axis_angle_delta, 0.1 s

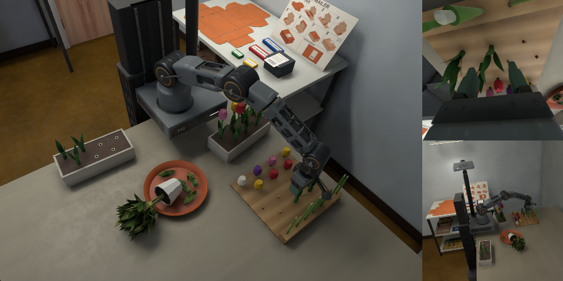R 649 171 111, -1 0 -100, 1 -100 0, 57. Base. Camera 895 -476 1058, -49 41 -77, 59 81 5

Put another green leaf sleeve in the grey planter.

position: 0.0 0.0 -1.4; rotation: 0.04 -1.00 0.00 0.5
base: 0.0 0.0 0.0
